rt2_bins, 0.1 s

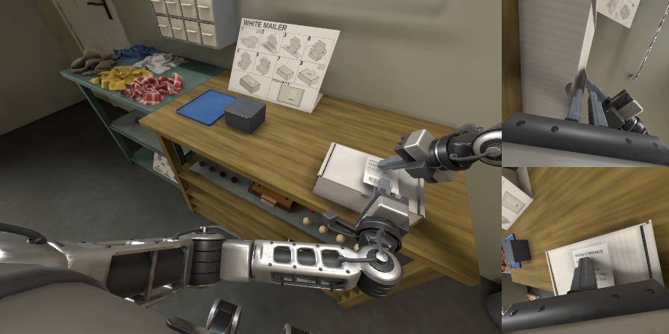R 534 -207 92, 44 38 -81, -19 -84 -50, 0. L 453 -188 94, 97 -22 -10, 10 -2 99, 12. Base. Head 17 48. Camera 115 23 454, 64 19 -74, 29 -96 0

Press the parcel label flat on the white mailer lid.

0 128 128 128 128 128 128 255 122 130 129 128 128 128 227 128 128 128 128 128
